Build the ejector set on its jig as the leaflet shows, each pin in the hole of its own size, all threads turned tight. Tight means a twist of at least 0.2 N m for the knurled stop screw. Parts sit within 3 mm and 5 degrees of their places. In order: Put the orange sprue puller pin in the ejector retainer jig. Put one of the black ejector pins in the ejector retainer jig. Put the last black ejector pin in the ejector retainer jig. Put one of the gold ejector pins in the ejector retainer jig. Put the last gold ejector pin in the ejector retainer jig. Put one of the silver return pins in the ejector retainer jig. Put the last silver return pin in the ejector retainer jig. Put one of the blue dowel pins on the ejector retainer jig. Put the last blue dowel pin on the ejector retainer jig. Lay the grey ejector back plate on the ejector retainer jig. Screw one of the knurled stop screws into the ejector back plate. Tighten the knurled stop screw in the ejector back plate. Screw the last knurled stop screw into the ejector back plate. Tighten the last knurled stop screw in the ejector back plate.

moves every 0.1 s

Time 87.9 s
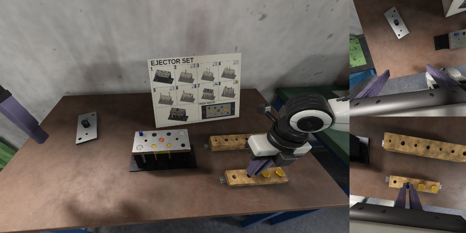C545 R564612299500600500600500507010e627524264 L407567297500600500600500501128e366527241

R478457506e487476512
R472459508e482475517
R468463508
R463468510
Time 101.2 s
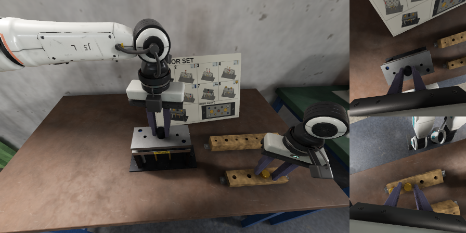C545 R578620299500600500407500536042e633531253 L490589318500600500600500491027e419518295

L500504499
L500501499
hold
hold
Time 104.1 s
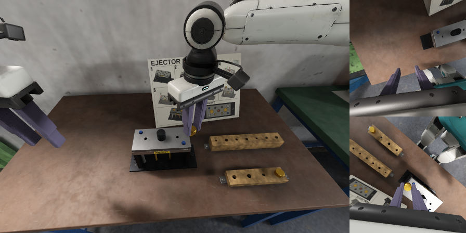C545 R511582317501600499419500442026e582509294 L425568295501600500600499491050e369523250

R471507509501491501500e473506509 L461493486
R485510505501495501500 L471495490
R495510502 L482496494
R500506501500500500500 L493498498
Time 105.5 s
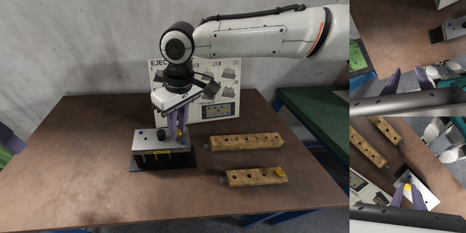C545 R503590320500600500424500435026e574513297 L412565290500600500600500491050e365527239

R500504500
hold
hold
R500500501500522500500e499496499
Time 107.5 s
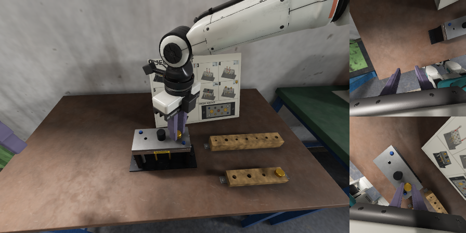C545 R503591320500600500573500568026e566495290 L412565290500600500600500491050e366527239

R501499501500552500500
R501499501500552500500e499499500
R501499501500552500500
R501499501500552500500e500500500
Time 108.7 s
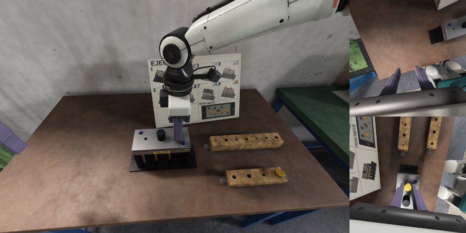C545 R503592320500600500495500400026e562491287 L412565290500600500600500491050e365528239

R501499501500510500500
hold
hold
R500499501500500499510
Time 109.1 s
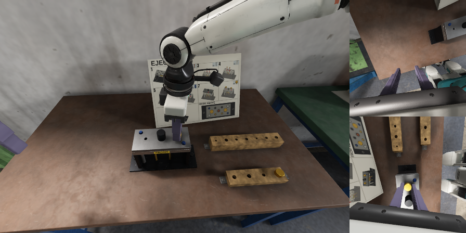C545 R503592320499600500486500401026e562491287 L412565290500600500600500491050e365528239

R500499501500500499508
R500499501500499500500
hold
hold
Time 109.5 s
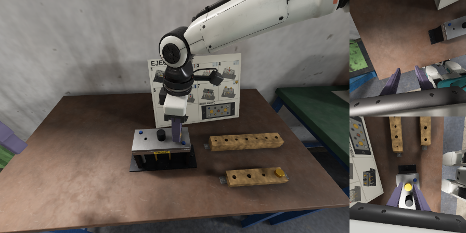C545 R503592320500600500486500401036e562491287 L412565290500600500600500491050e365528239

R500500499
R500500499500487500500
R500500500500466500500e507507505
R500501500500451500500
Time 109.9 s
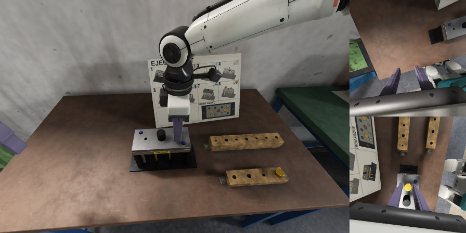C545 R503591320500600500501500400034e563492288 L412565290500600500600500491050e365528239

R500500500500446500500e511514508
R500500499500446500500
R500500500500446500500e508513507
R500500500500446500500
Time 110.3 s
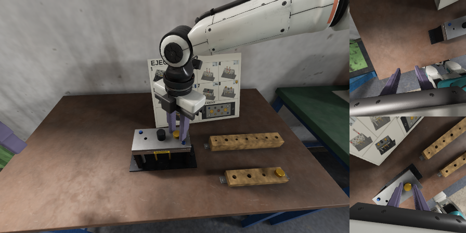C545 R503591320500600500580500440034e568498291 L412565290500600500600500491050e365527239

R500500500500446499500
R500501500500446499500e505512506
R500500501500446500500
R500500500500446500500e506512505
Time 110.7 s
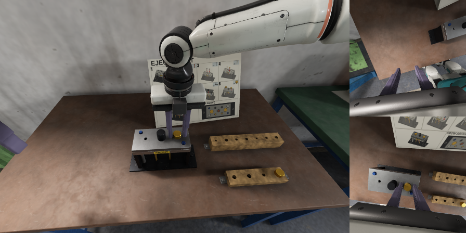C545 R503591320500600500598500519034e571504294 L412565290500600500600500491050e365527239

R500501500500446500500
R500500500500446500500e503510504
R500500500500446500500
R500500500500446500500e502509503
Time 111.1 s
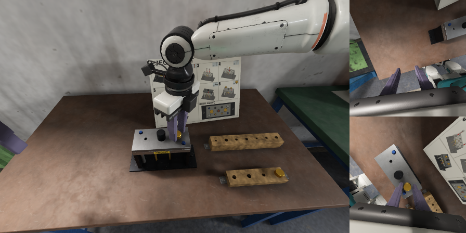C545 R503591320500600500552500585034e573510296 L412565290500600500600500491050e365528239

R500500500500446500500
R500500500500446500500
R500500500500446500500e501509503
R500500500501446500500
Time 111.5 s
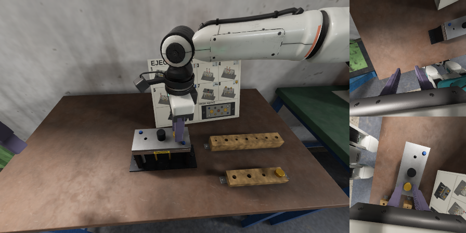C545 R503591320500600500473500596034e574514297 L412565290500600500600500491050e365527239

R500500500501446500500e501507502
R500500500500446500500
R500500500500446500500e501507502
R500500500500446500500
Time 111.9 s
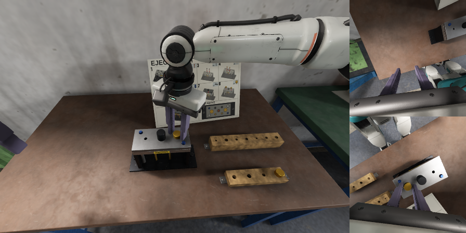C545 R503591320500600500411500545034e575517298 L412565290500600500600500491050e365527239

R500500500500445500500e501506501
R500501500500446500500
R500500500500446500500
R500500500500458500500e501504501
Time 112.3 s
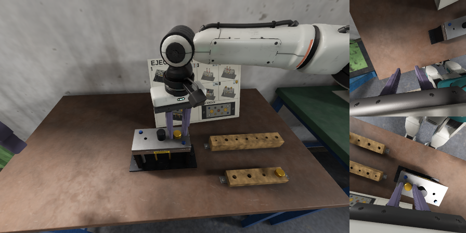C545 R503591320500600500407500464034e575521299 L412565290500600500600500491050e365527239

R500500500500480500500
hold
hold
R500500500500501500482
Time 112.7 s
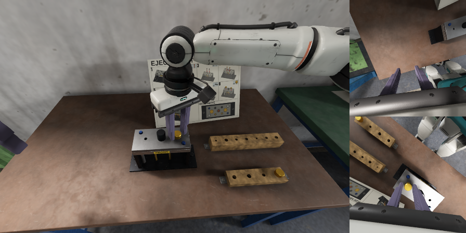C545 R503591320500600500414500448034e575521299 L412565290500600500600500491050e365528239

hold
hold
hold
hold
hold
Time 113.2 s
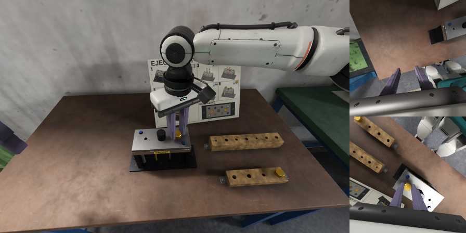C545 R503591320500600500414500448026e575521299 L412565290500600500600500491050e365528239

R501500500500512500500
R501500500500534500500
R501500500500549500500e500492498
R501500500500554500500
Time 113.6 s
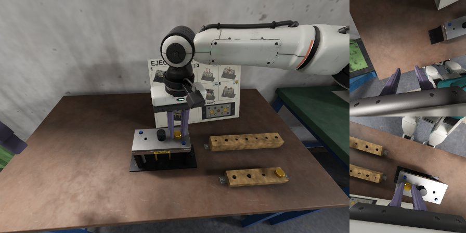C545 R503591320500600500400500490026e575519299 L412565290500600500600500491050e365528239

R501500500500555500500
R501500500500555500500e499491498
R500500500500554499500
R500500500500554499500
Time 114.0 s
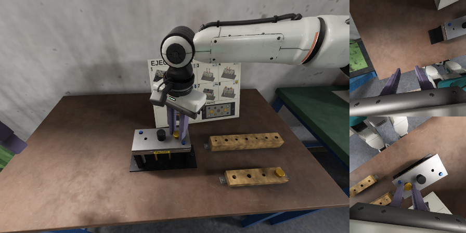C545 R503591320500600500419500559026e575516298 L412565290500600500600500491050e365527239

R500500500500554500500e498492498
R500500500500554500500
R500500500500554500500e497489497
R500500501500554500500
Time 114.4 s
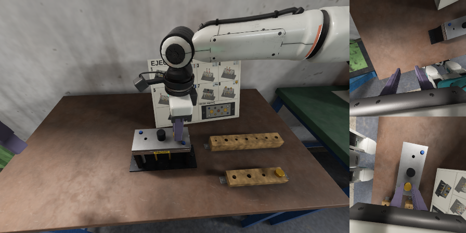C545 R503591320500600500499500600026e574512297 L412565290500600500600500491050e365528239

R500500501500554500500e496490497
R500500501500555500500
R500500501500555500500e496489496
R500500501500554500500
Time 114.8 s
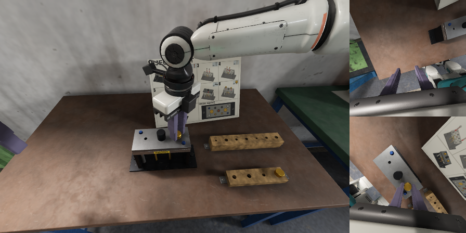C545 R503591319500600500574500568026e572508296 L412565290500600500600500491050e365527239

R500500501500554500500e495488496
R500500501500554500500
R500500501500554500500e494487494
R501499501500554500500
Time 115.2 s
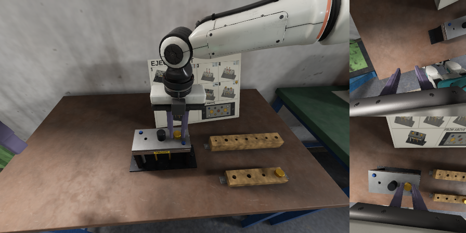C545 R503591319500600500600500492026e570503293 L412565290500600500600500491050e365528239

R501499501500554500500
R501499501500554500500e492485493
R501499501500555500500
R501499501501555499500
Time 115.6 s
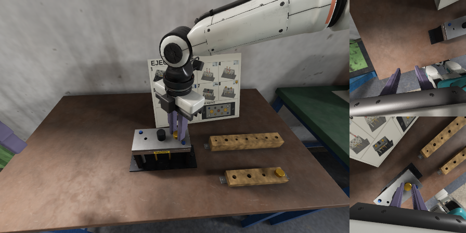C545 R503591319500600499561500421026e567497291 L412565290500600500600500491050e365527239

R501499501500554499500e489485491
R501499501500554500500
R501499501500542499500
R501499501500520499500
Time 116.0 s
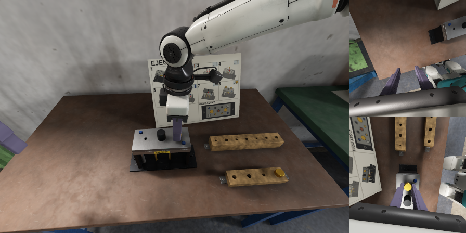C545 R503592320500600499490499400026e563492287 L412565290500600500600500491050e365527239

hold
hold
R501499501501499500510
R501499501501499500509
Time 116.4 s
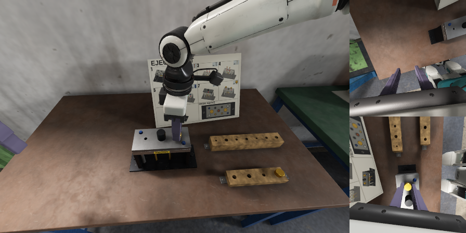C545 R503592320500600500486500401026e562491287 L412565290500600500600500491050e365527239

hold
hold
hold
hold
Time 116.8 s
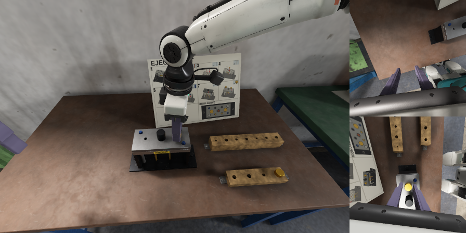C545 R503591320500600500486500401035e563491287 L412565290500600500600500491050e365527239

R500500499500496500500
R500500499500477500500e503505503
R500500500500457500500
R500500500500448500500e510514509
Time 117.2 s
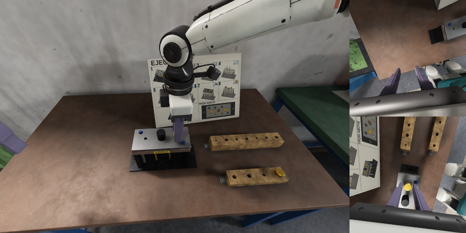C545 R503591320500600500520500402035e565493288 L412565290500600500600500491050e365527239

R500500500500446500500
R500500500500445499500e508514508
R500501500500446499500
R500500500500446500500e506512506
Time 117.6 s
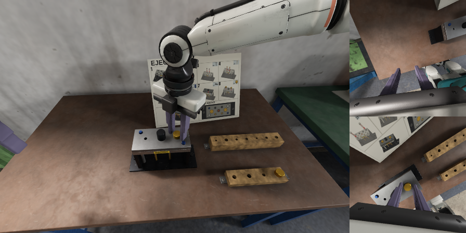C545 R503591320500600500586500449035e569500292 L412565290500600500600500491050e365527239

R500500500500446500500
R500500500500446500500
R500501500500446500500e505512505
R500500500500446500500
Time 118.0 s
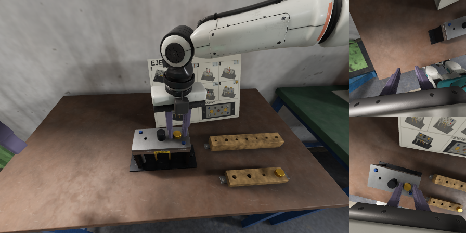C545 R503591320500600500598500519035e572505294 L412565290500600500600500491050e365527239

R500500500500446499500e503510504
R500500500500446499500
R499500500500446500500e503510504
R500500500500446500500
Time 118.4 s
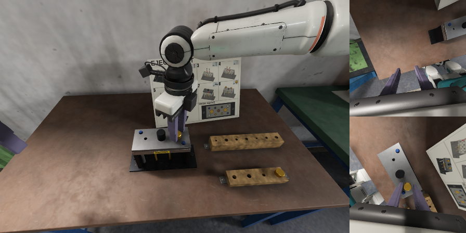C545 R503591320500600500543500590035e573510296 L412565290500600500600500491050e365528239

R501501500500446500500e501509503
R500501500500446500500
R500500500500446500500
R500499500500446500500e502507502
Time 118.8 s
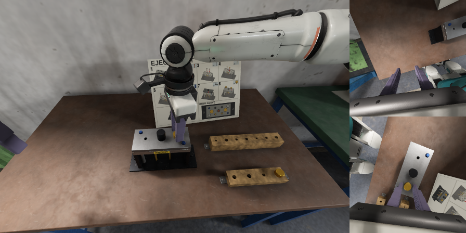C545 R503591320500600500463500593035e574515298 L412565290500600500600500491050e365528239

R500500500500446500500
R500500500500446500500e501505501
R500500500500446500500
R500500500501445500500
